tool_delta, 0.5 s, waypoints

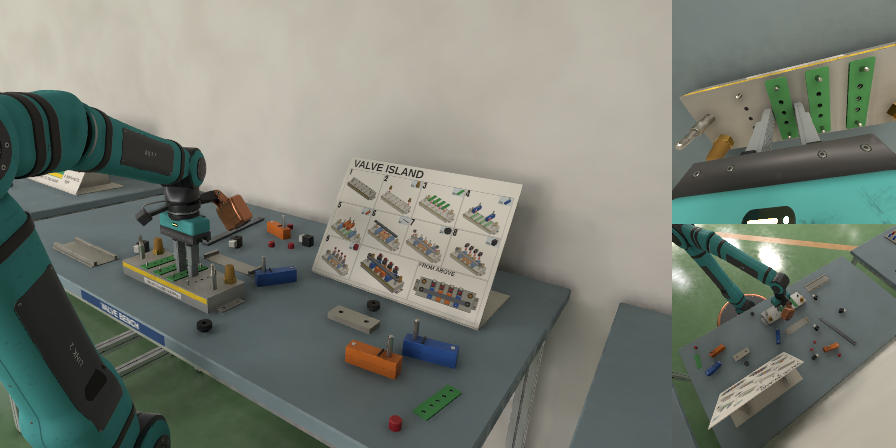R -309 423 952, 0 100 0, -81 0 59, 30. Camera 469, 1 31 95, 100 -4 0

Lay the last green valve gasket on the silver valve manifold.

R496485457500500502504
